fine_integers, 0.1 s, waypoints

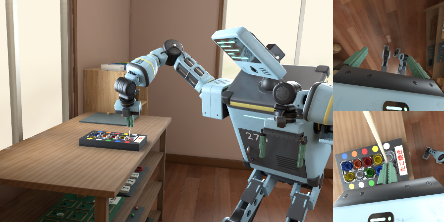R 347 -573 106, -39 -23 -89, -51 86 0, 4. L 373 144 132, 1 1 -100, 0 -100 -1, 110. Base. Camera 1349 484 453, -75 -63 -19, -65 76 4
34744,-57322,10649,7165,-25876,1723,357,37337,14359,13171,-31357,-3,-109,11000,0,0,0

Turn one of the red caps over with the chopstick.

32538,-58594,10560,7175,-25921,1722,0,37332,14326,13163,-31418,-12,-2,11000,-1,0,1
